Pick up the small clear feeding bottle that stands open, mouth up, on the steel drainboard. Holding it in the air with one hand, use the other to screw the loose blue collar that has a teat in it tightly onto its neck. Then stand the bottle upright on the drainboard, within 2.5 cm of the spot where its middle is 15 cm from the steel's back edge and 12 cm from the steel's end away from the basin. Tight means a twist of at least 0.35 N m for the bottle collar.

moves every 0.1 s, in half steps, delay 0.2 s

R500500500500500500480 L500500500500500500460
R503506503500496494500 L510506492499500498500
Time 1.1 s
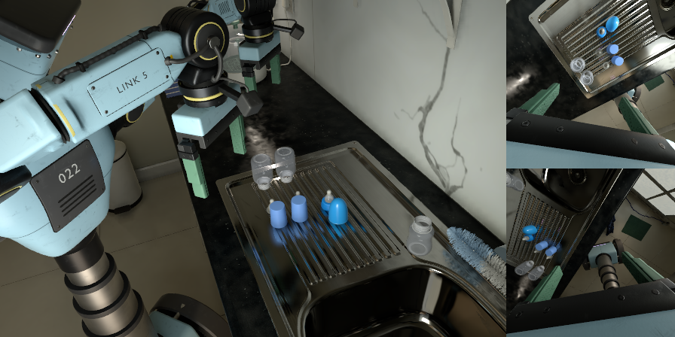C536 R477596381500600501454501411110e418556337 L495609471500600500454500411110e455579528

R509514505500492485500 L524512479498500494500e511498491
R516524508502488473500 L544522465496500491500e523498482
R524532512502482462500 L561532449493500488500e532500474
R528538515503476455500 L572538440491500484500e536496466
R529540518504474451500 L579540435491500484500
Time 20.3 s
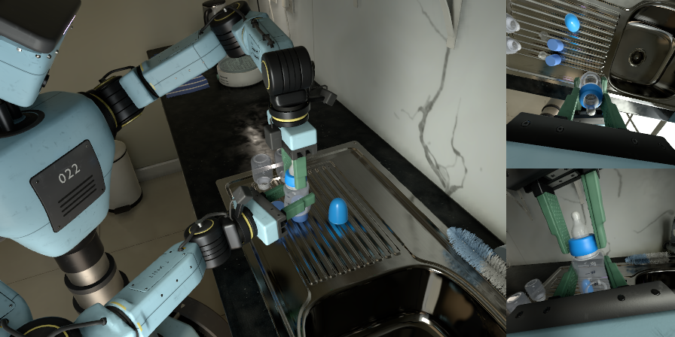C536 R511631406584500554554500416045e420620317 L506623404500600498504498400041e483571476

L501502502503608497500e504510498
L501502502503610497500
L501502502503610497500
L501504502501610497500e505512496
L503504501501608497500
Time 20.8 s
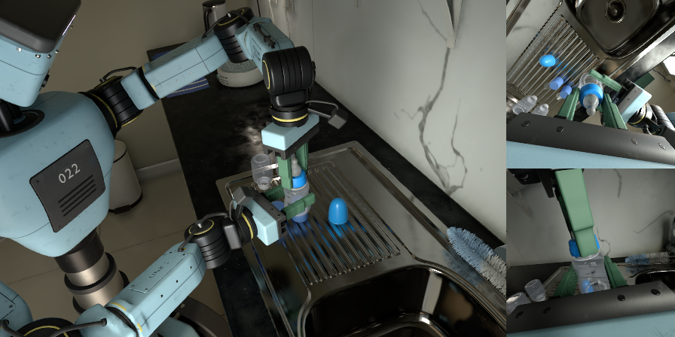C536 R511631405584499554554500416045e420621317 L506623404499600498417498444041e485575476

L501502502503606497500
L501502502503606497500e503508497
L503502501501608497500
L503502501501608497500
L500502500500608496500e502506499
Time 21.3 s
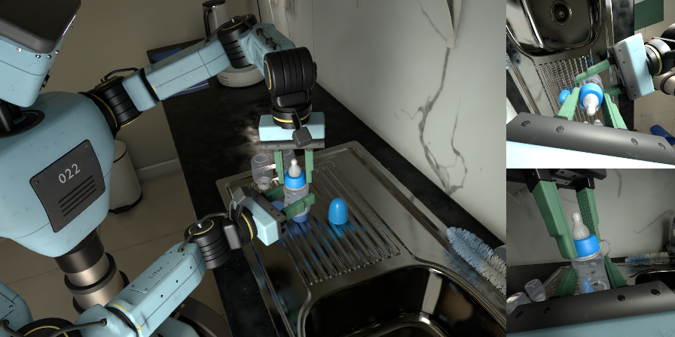C536 R511631406584500554554500416045e420621317 L506624404498600499408499539041e486578476

L500502500500608496500
L500502500501608497500
L500502500501608497500
L500502500499608498500e502506499
R502500499501500502500 L500502500499606498500
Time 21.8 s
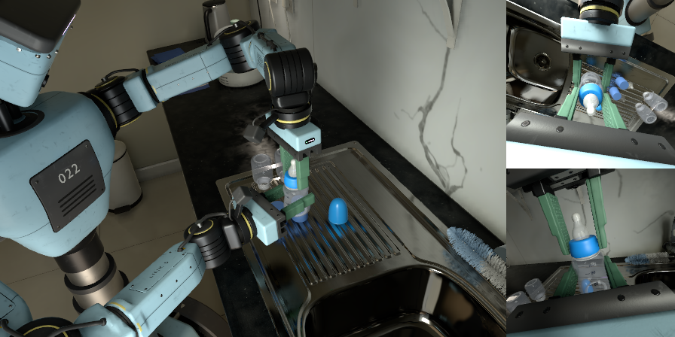C536 R511631406584500554554499416045e420621317 L506624404499600500474500597041e486581475

L500500500498608496500
L500502500499608498500e502508499
L498502501499604498500
L498500501499584498500
L498500501499562498500
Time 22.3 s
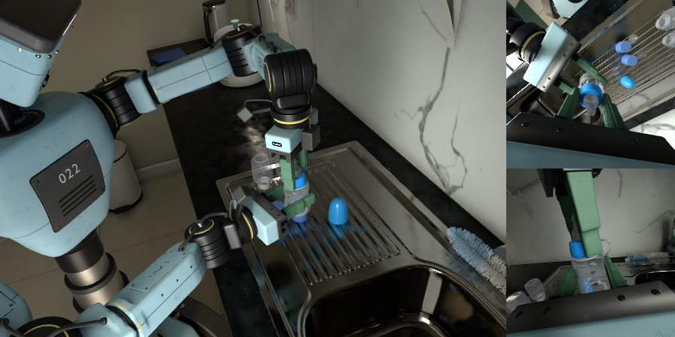C536 R511631406584500554554499416045e420620317 L506624404500600500566501575041e487583475

L500500500500534500500
hold
hold
hold
L499500503500500500513
